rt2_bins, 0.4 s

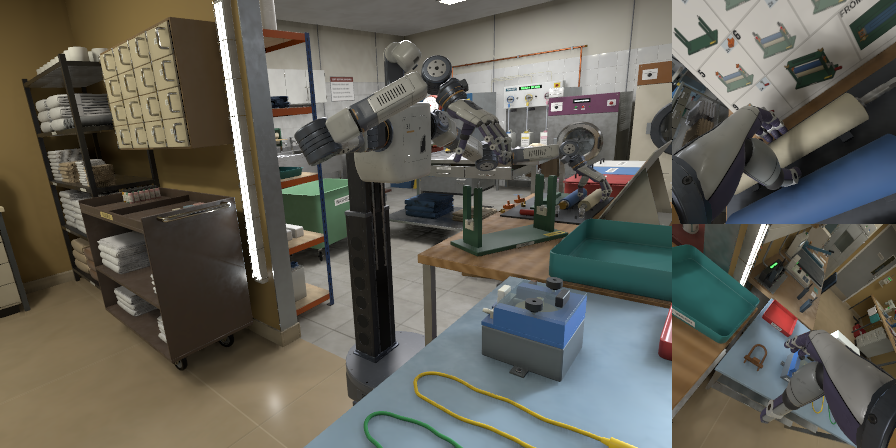R 518 -340 324, 0 0 -100, 100 0 0, 96, tips 15 -12 123, 21 106 124, 4 106 125, -13 107 122, -28 104 102. L 565 621 35, 0 0 -100, -100 2 0, 57, tips 15 -11 124, 21 -82 125, 4 -83 125, -12 -84 122, -27 -82 111. Base. Camera 925 -1263 444, -67 69 -26, 73 68 -8

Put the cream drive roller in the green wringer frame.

0 128 128 128 128 128 128 0 128 128 128 128 128 128 128 128 128 128 128 128 128 128 128 128 128 127 128 128 128 103 128 128 128 128 128 128 128 128 128 128 128 128 128 128 128 128 128 128
